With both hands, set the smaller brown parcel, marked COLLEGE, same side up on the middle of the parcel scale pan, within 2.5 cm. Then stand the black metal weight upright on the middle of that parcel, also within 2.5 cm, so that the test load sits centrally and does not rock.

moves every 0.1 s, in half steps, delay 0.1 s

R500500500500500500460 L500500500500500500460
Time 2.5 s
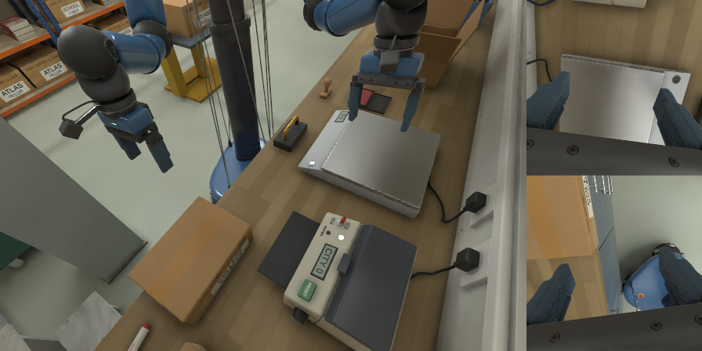C553 R431600339503599488412509547094e422570421 L556587349504597475420518557094e536563435

R498504494496502501460 L489502494498504501460
R493512488492504501460 L469506482495510504460
R487524479486510501461 L444512468490520508460
R482532471477516501500 L426516454485530512462
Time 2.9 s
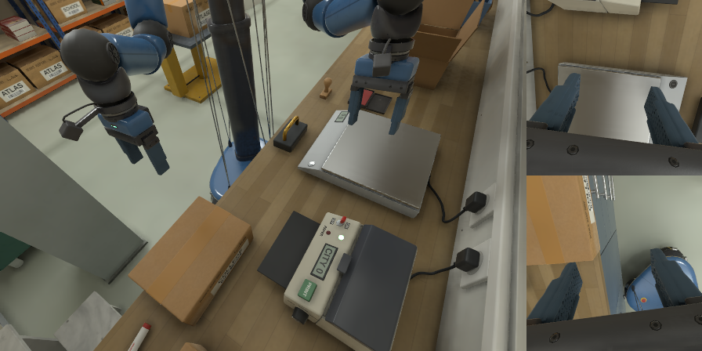C553 R430602337502599484413510549070e422571422 L551589346500596473422517561066e536563435

R480536467468520502500 L416518450480538514500
R480534465464522501500 L413516448476544516500
R482532464459524499500 L413516448472548515500
R481532462456524498500 L413516448465548516500
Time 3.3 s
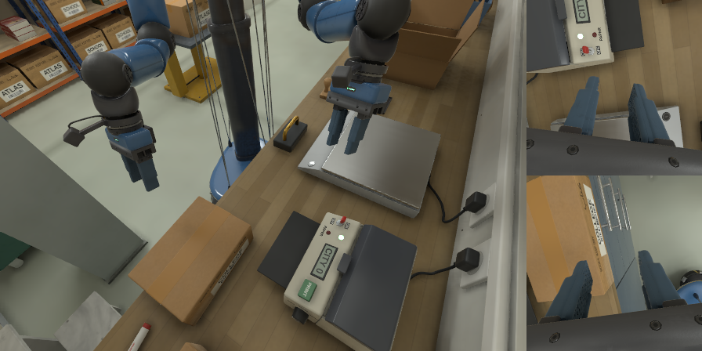C553 R426610330497592461422522558053e421574429 L533593335480590461442521578035e533563434

R481532462455524496500 L413516448463546515500
R481530462457522494500 L413514448459544512500
R482530464458520493500 L413512448459542510500
R480532465461518494500 L416514450461536509500
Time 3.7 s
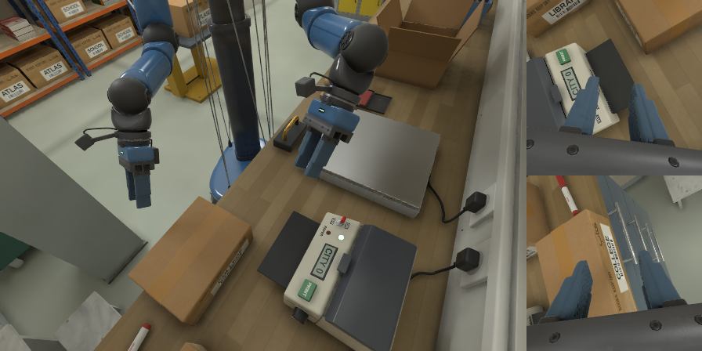C553 R422617322491575435433544560053e421578438 L513596324456574449468540586035e530562433

R480532467465514494500 L417514449464530508500
R481532469472512494500 L417516449470524505500
R485528474481508497500 L429512457480514504500
R488520481 L450510470
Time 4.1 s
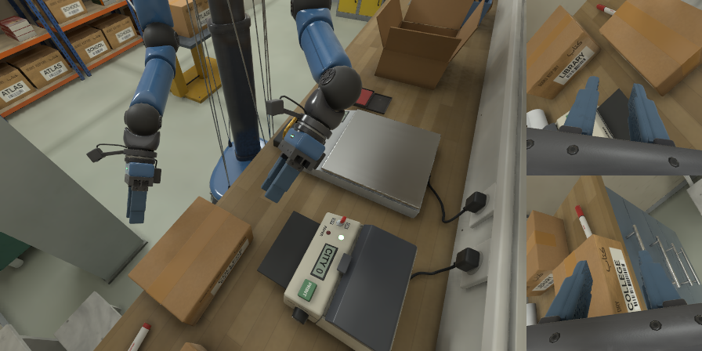C553 R418624314486559420441560555053e420579441 L495600313442559444483558580035e527557426

R493512492 L472506483
hold
hold
L501498502
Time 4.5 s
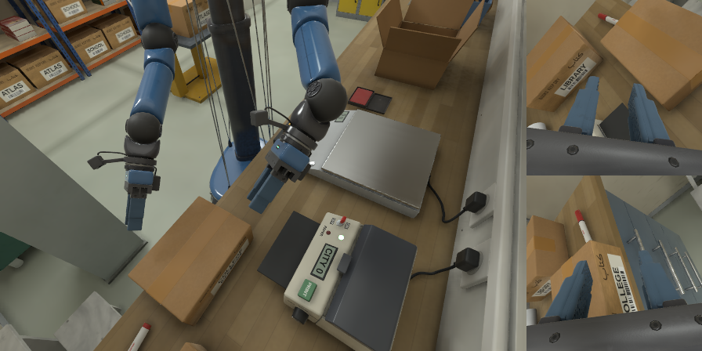C553 R416627313486558419442561554053e420578438 L490601310441558444483559579035e524552422

hold
hold
R499500498
L500498500
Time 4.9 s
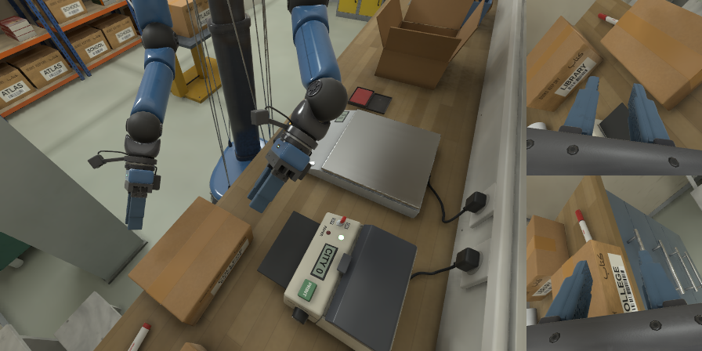C553 R417627313486558420442561554053e420578439 L490601310441558443483559579035e524552422

Re500506500 Le501508502
L501498502
Re500516504 Le501518502
Re500520504 Le501522502
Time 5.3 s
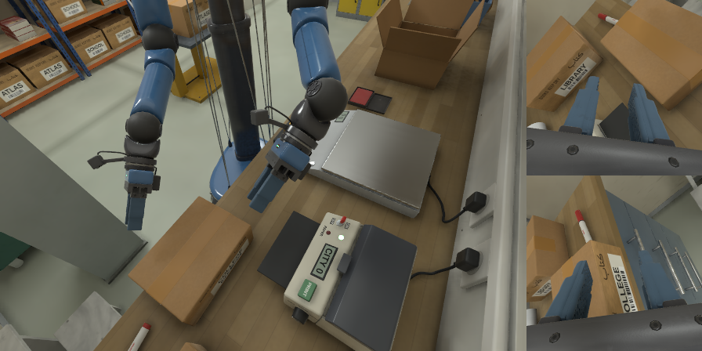C553 R416627313486558420442561554053e420579438 L490601310441558444483559579035e524553422

Re500522504 Le501524502
Re499522503 Le501522502
R500498500e499526503 Le501526502
Re499528503 Le501530502
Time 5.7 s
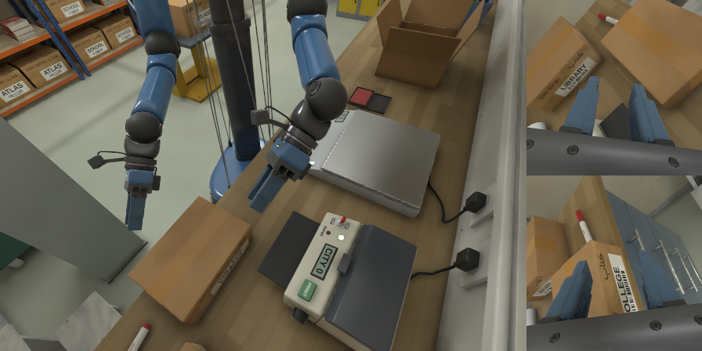C553 R416627313486558420442561554053e420583439 L490601310441558444483559579035e524558423

Re499530503 Le501530502
Re499532503 Le500532500
R500498500e500534500 Le500534500
Re500536500 Le500534500
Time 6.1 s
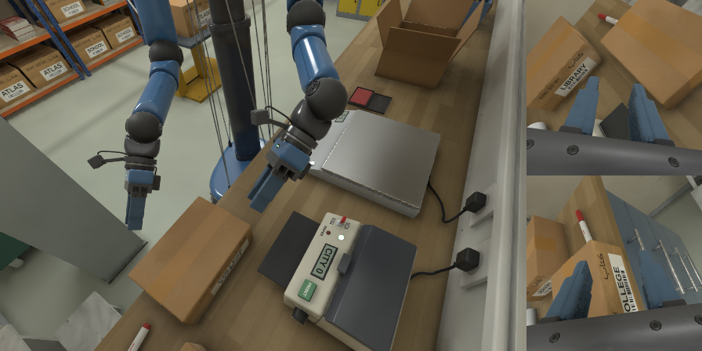C553 R417626313486558419442561554053e420590440 L490601310441558443483559579035e524565423

Re500538500 Le501536497
Re499540498 L500496500e501536497
Re499540498 Le500536496
Re500540496 Le500536496
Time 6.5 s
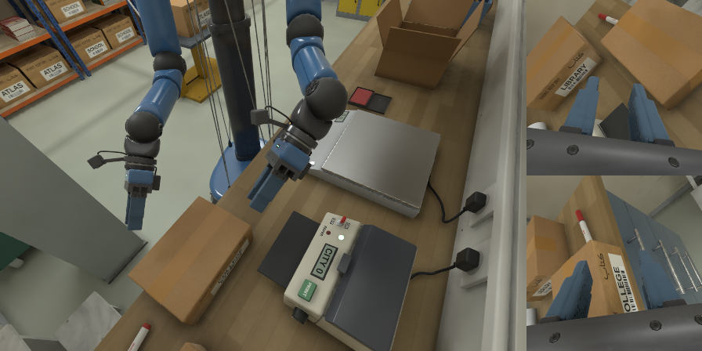C553 R417626313486558420442561554053e420598439 L490600310441558443483559579035e524573423

Re500540496 Le500536496
Re500540494 Le500534494
Re500538494 Le502532493
Re501538491 Le502532493
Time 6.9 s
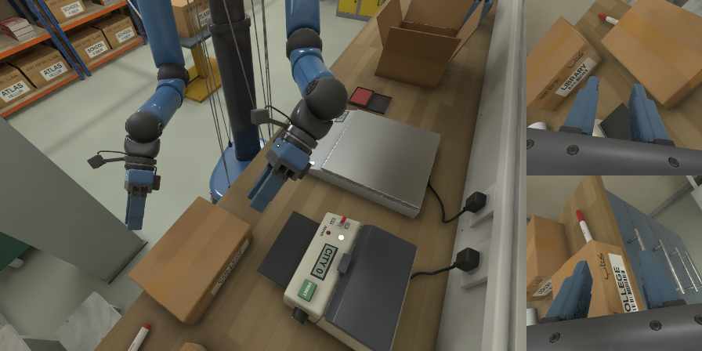C553 R417626313486558420442561554053e420607438 L490601310441558444483559579035e524581422

Re501538491 Le501532491
Re501538491 Le501532491
Re500538489 Le501530491
Re500536489 Le501530491
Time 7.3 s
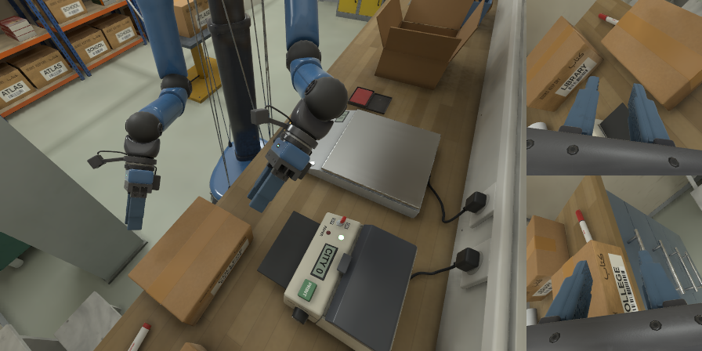C553 R417626313486558419442561554053e420615436 L490601310441558443483559579035e524588420

Re501536487 Le500528489
Re501536487 Le500528489
Re501536487 Le500528489
Re500534485 Le500526489
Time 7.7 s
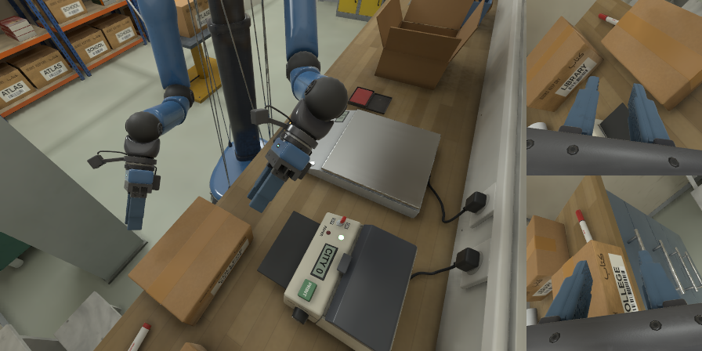C553 R417626313486558420442561554053e420623433 L490600310441558443483559579035e524595418

Re500534485 L500500500e500526489
Re500534485 Le500526489
Re500534483 Le500524489
R500500500e502532482 Le499524487
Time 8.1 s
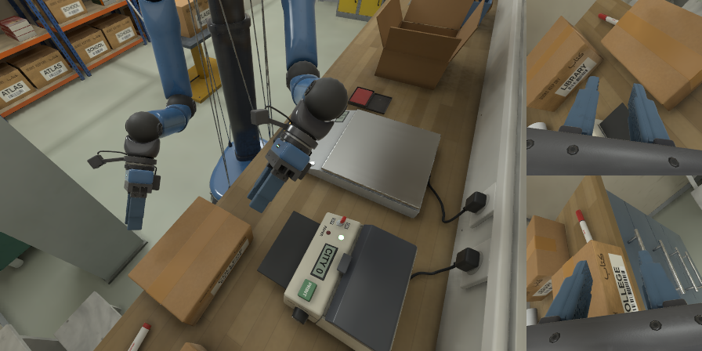C553 R417626313486558419442561554053e420631430 L490601310441558443483560579035e524601416

Re502532482 Le500524489
Re501532480 Le499522487
Re501532480 Le501522487
Re502526482 Le500518489
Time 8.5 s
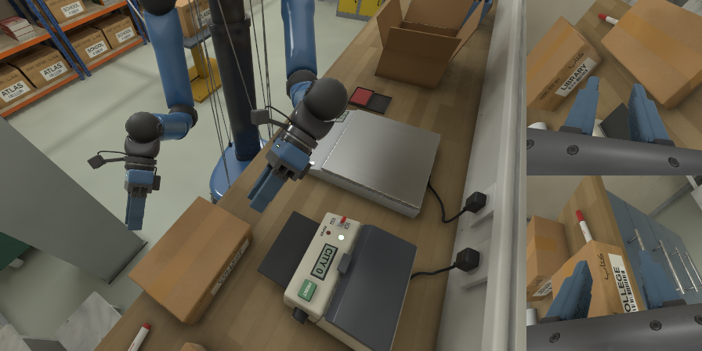C553 R417627313486558419442561554053e421638426 L490601310441558443483559579035e524606413

Re500520485 Le501514491
Re500518489 Le500512494
Re500516489 Le500512494
Re501514491 Le500510496
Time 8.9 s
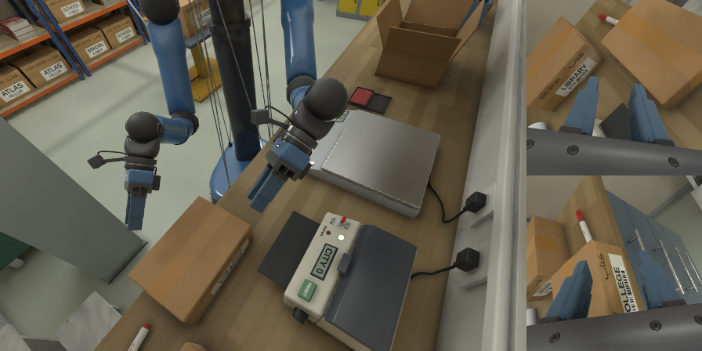C553 R417626312486558419442561554053e421643422 L490600310441558443483560579035e524609411

R500502500e500512494 L500502500e500510496
Re500510494 Le501508497
hold
hold
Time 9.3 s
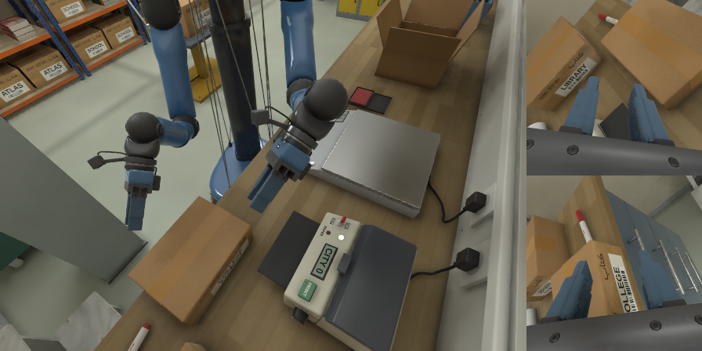C553 R417627312486558419442561554053e421645420 L490601310441558443483559579035e524611410

Re499506498 Le500504500
hold
hold
hold
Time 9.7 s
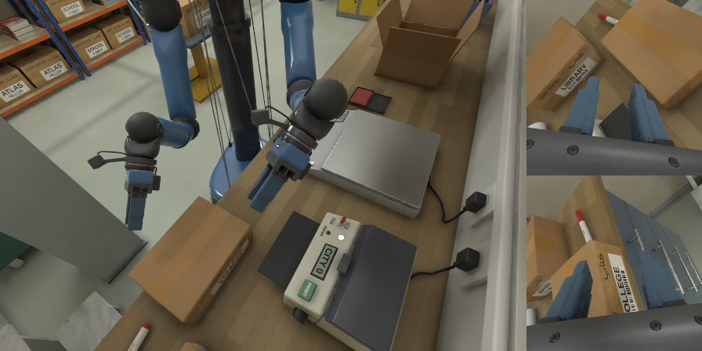C553 R417627312486558419442561554053e421646419 L490601310441558443483560579035e524611409

hold
R500510500 L496522491
R500522496 L491546478
R500532489 L486568465
R499538487 L485582456
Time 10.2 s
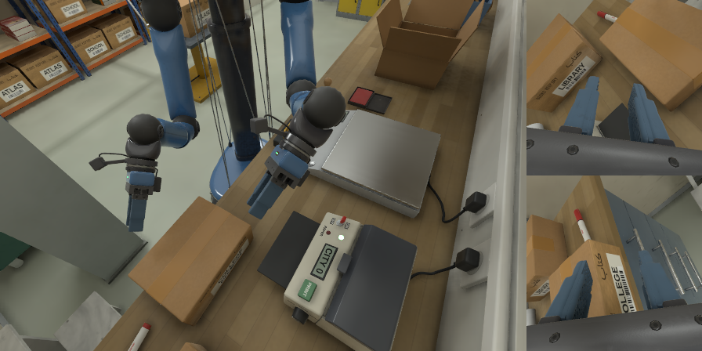C553 R417629312486558420442561554053e421647420 L489606307441558444483559579035e524612410

R499540487 L486588454
R499538487 L486586458
R500532489 L486576465
R498526490 L488562470
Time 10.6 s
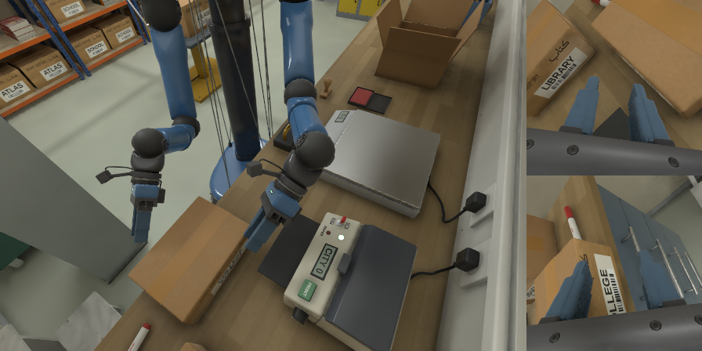C553 R417637309486558420442561554053e421648422 L486624298441558444483559579035e522610408

R499520492 L489548477
R502516493 L486536486
R512510491 L482522498
R522504489 L477510507
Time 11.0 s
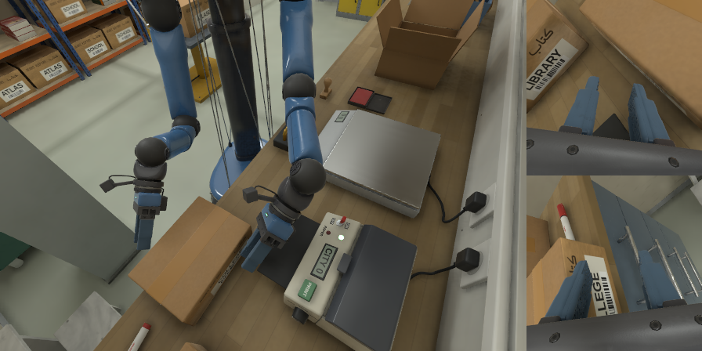C553 R416642307486558420442561554053e421648423 L483636293441558444483559579035e520604406

R528500493 L473502508
R527500498 L474500504
R527500498499496498500 L471498503
hold
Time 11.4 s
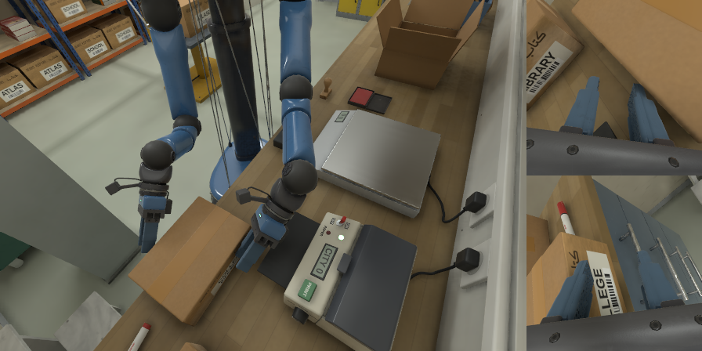C553 R419643305483557420443561555050e422648422 L480637294442558443483560578034e519606407

R525502499
hold
R525500499
R525494499e503492501 L473492502e491490499
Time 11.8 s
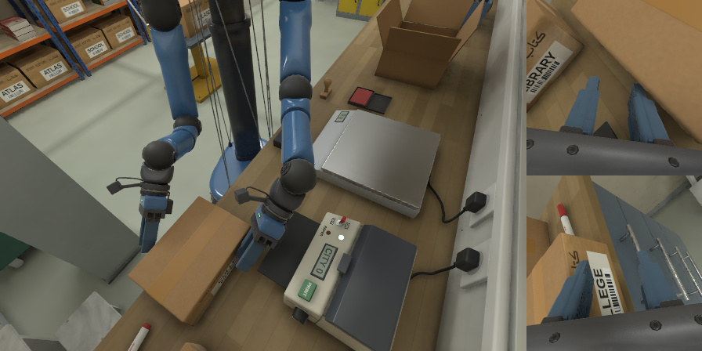C553 R419643306483557420444561556050e423648422 L480637294443559443484560578034e518606407

R527480498e503478501 L473478502e491478499
R525462499e502464499 L472460505e491464499
R524442501e502456499 L472440507e491456499
R526430505e503454497 L471430509e491454499
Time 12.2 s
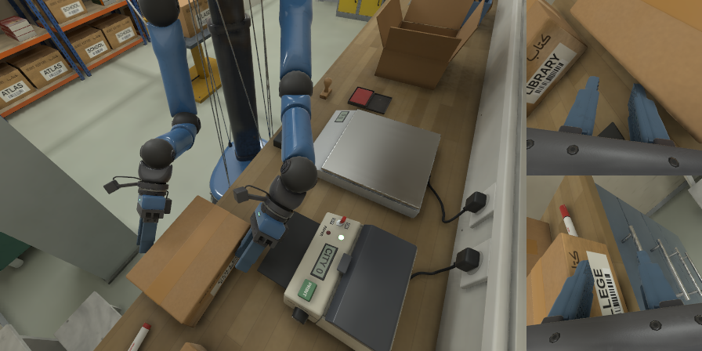C553 R419639304482559421443560557049e423643422 L480633293444560443485560579035e518602407

R526436505e502458499 L472434507e491454499
R525446503e501460502 L472444505e491456499
R524452501e501462504 L472452505e492458501
R524448501e501460504 L472448505e492458501
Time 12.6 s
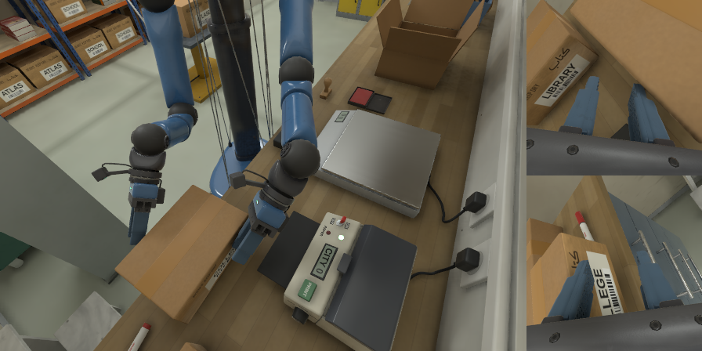C553 R419628305482558421443560557049e423634421 L480622293444560443485560579035e518592407

R525448503e501460504 L472448505e491456499
R526448505e501462504 L472446507e491456499
R526448505e501462504 L472448507e492460501
R525448503e501462502 L472448507e492460501
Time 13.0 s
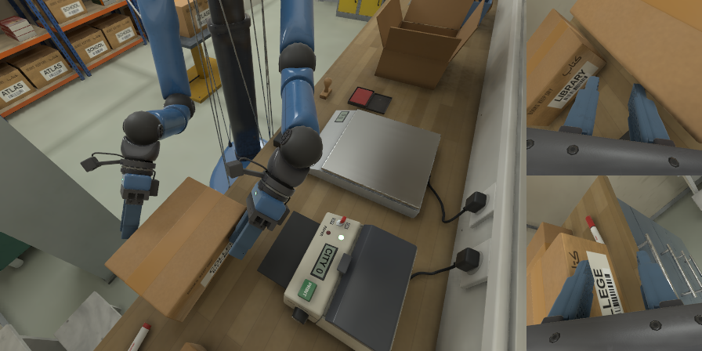C553 R419619305482559421443559557049e423625421 L480613293444560443485560579035e518583407

R524454501e501462504 L472454505e492460501
R524466501e501468508 L472464505e492464501
R525482503
hold
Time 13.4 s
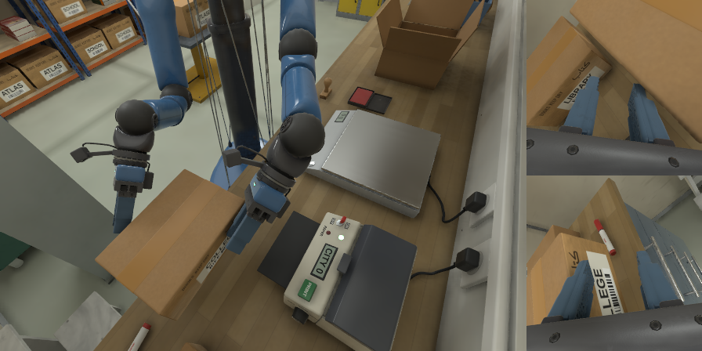C553 R419613305482558421443560557050e423616422 L480607293444560443485560578035e518575407

hold
hold
hold
hold
R540470508 L486470514499500509500
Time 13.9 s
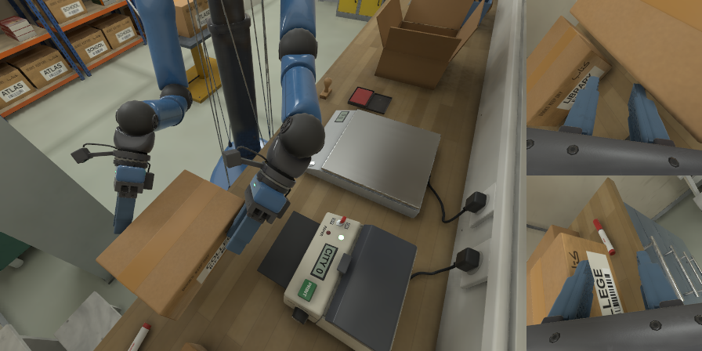C553 R419613305482559421443559557049e423616422 L480608293444560443485560579035e518574407

R556454512497486497500 L505454524499496509500
R584454516497478497500 L533456539499490509500
R606466523496472495500 L557466553499486509500
R617476525496470495500 L567476560497484510500
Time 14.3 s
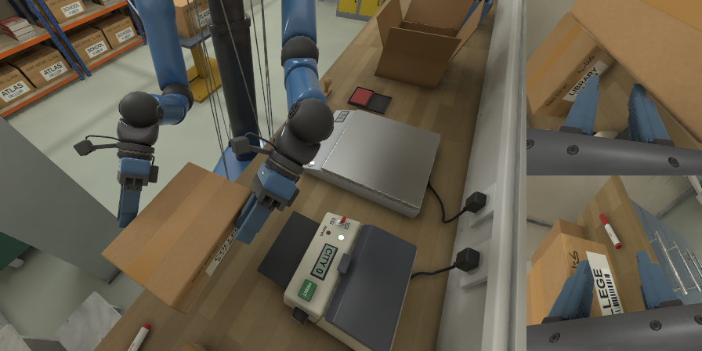C553 R426609306485559421441559555049e425615421 L487603297446560441482560578035e521582411

R618480522497468497500 L567482562497480510500
R618486520497466497500 L566486562498478512500
R618486520498464494500 L565486560497476510500
R620488521498462494500 L565488560497474510500
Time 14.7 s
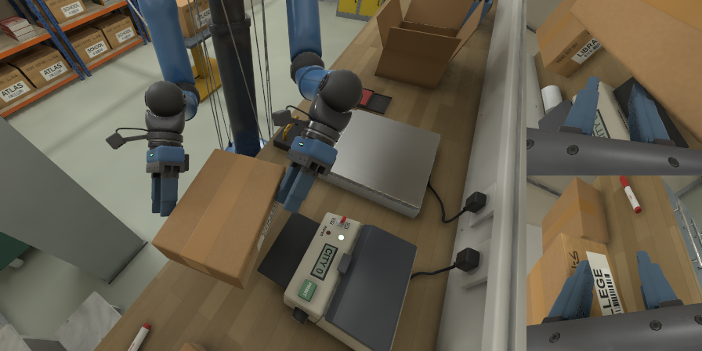C553 R446607310497558419433559545049e430616422 L507601310456560433470560574035e528598423

R624488520499460496500 L564488563497474510500
R627488521499458496500 L564490565497472508500
R629486522498456494500 L563488567497470508500
R629488526498456494500 L561488568495470509500
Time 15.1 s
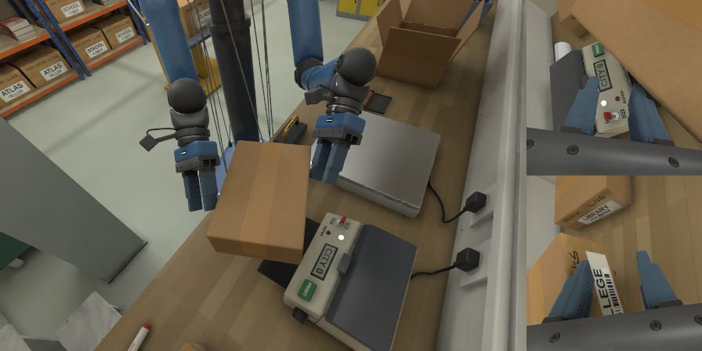C553 R466607311514559420425559531049e435615422 L527601324471560425455560566035e533609435

R630488530498456494500 L560488569495470509500
R632486536498454494500 L558490572495468509500
R634486540500454494500 L558490572495466509500
R636488545500454494500 L557490572495466509500
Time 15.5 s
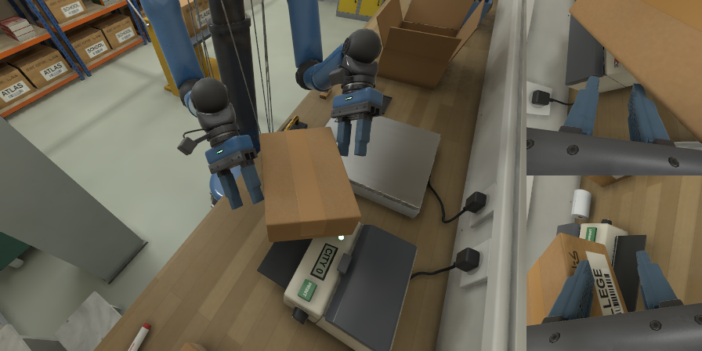C553 R489607314532559426420559512049e440612420 L545601341489560421441560553035e535616447

R636488550500452494500 L555488573494466507500
R634488557500452496500 L553490574492468507500
R632488562500454496500 L550490573491470506500
R630488567500456494500 L549490571491470506500
